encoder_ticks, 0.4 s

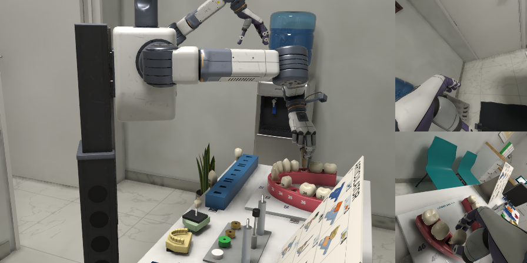R joints 91 8 -112 75 -96 104 -19, 564 -99 116, 2 -1 -100, -9 -100 0, 28, tips 15 24 124, 24 66 126, 7 67 125, -10 41 58, -22 41 52. L joints 104 68 -66 102 -98 94 -147, 525 361 455, 0 0 -100, -100 0 0, 96, tips 15 12 123, 21 -106 124, 4 -106 125, -13 -107 122, -28 -104 102. Torso joints 701. Base. Camera -59 -1246 534, 21 94 -27, 98 -21 2
3086,2142,771,2900,955,3232,1837,28,15,24,124,24,66,126,7,67,125,-10,41,58,-22,41,52,3232,2817,1295,3213,935,3120,373,96,15,12,123,21,-106,124,4,-106,125,-13,-107,122,-28,-104,102,701,0,0,2048

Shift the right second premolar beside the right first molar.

3077,2142,766,2899,947,3222,1838,13,16,32,123,23,61,125,7,64,124,-11,42,58,-21,41,52,3232,2817,1295,3213,935,3120,373,96,15,12,123,21,-106,124,4,-106,125,-13,-107,122,-28,-104,102,701,0,0,2048
